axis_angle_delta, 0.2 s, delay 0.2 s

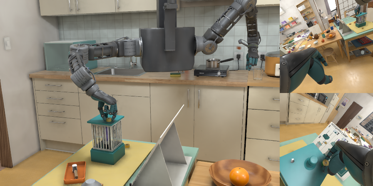R 564 -365 228, -1 1 -100, 14 99 1, 10, tips 13 30 124, 16 64 125, 7 44 63, -10 42 56. L -18 546 332, -2 -17 -98, -99 17 0, 23, tips 15 -20 124, 15 -73 125, 7 -43 74, -10 -40 66. Base. Camera 1837 -311 644, -97 7 -23, 8 100 -3

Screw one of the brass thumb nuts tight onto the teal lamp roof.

right position: 0.1 -0.1 0.0; rotation: -0.06 0.01 -1.00 11.4; gripper: 0.0; thumb: 0.6 1.9 -0.6; index: 0.2 -1.8 -0.6; middle: 0.0 0.0 0.0; ring: 0.0 0.0 0.0
left position: 0.0 0.0 0.0; gripper: 2.3; thumb: 0.0 0.0 0.0; index: 0.0 0.0 -0.1; middle: 0.0 0.0 0.0; ring: -0.1 0.0 0.0
base: 0.0 0.0 0.0
